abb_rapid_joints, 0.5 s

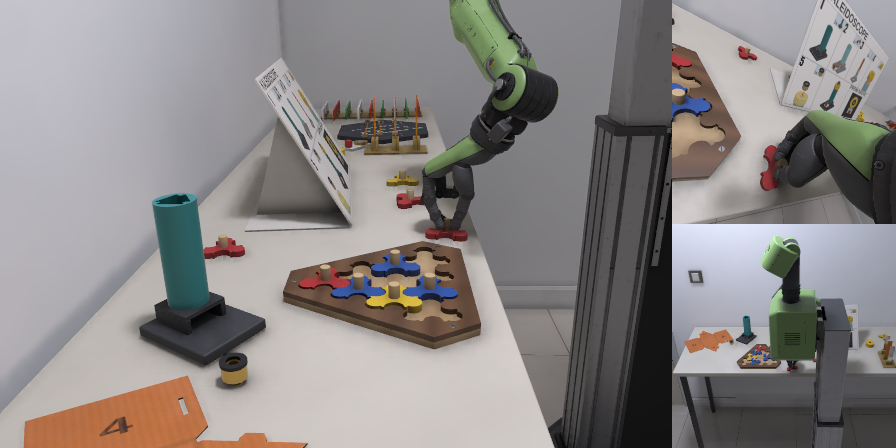R joints -53 36 116 -88 144, 55 -406 25, 0 1 -100, -49 -87 -1, 7, tips 15 34 125, 24 55 126, 6 57 125, -10 40 66. Torso joints 854. Base. Camera 923 -479 344, -93 -11 -35, -10 99 -4
MoveAbsJ [-53.0,35.6,116.1,-88.3,143.6], vmax, fine, tool0;
g_MoveTo 7.0;
Set_thumb [14.5,33.7,124.5];
Set_index [24.0,54.7,126.0];
Set_middle [6.3,56.7,125.2];
Set_ring [-9.9,40.4,66.0];
Set_torso [854.4];
Set_base [0.0,0.0,0.0];

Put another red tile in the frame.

MoveAbsJ [-54.4,37.0,118.3,-89.3,144.5], vmax, fine, tool0;
g_MoveTo 0.0;
Set_thumb [15.6,40.5,122.3];
Set_index [23.3,53.4,124.7];
Set_middle [6.3,55.5,124.2];
Set_ring [-9.9,40.5,60.8];
